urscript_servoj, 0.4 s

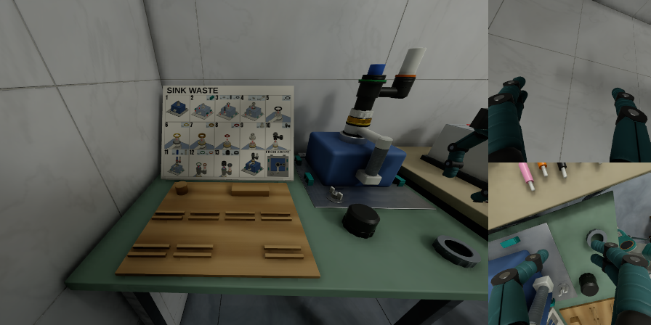R joints 27 129 -65 123 110 -31 -135, 217 -536 104, -1 -1 -100, -73 69 0, 64, tips 0 -41 146, 12 40 147, -12 40 146. L joints 164 -17 43 59 98 103 -166, 357 34 901, 91 40 -10, 0 -22 -97, 126, tips 0 75 145, 12 -74 147, -12 -74 147. Torso joints 449. Base. Head -27 29. Camera 186 -42 284, 78 -40 -48, -46 -89 0
servoj([0.4698, 2.2597, -1.1378, 2.1438, 1.9254, -0.5376, -2.3516]) # right
rq_move(125) # right
set_thumb([0.000, -0.041, 0.146]) # right
set_index([0.012, 0.040, 0.147]) # right
set_middle([-0.012, 0.040, 0.146]) # right
servoj([2.8563, -0.3051, 0.7507, 1.0319, 1.7111, 1.8060, -2.9024]) # left
rq_move(0) # left
set_thumb([0.000, 0.075, 0.145]) # left
set_index([0.012, -0.074, 0.147]) # left
set_middle([-0.012, -0.074, 0.147]) # left
set_torso([0.449])
set_base([0.000, 0.000, 0.0000])
set_head([-0.4742, 0.4983])

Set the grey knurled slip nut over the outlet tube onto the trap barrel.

servoj([0.2965, 2.1608, -1.0901, 2.3100, 1.3028, -0.4220, -1.7395]) # right
rq_move(124) # right
set_thumb([0.000, -0.042, 0.146]) # right
set_middle([-0.012, 0.041, 0.146]) # right
servoj([2.8561, -0.3051, 0.7506, 1.0331, 1.7111, 1.8058, -2.9032]) # left
set_base([0.000, 0.000, 0.0002])
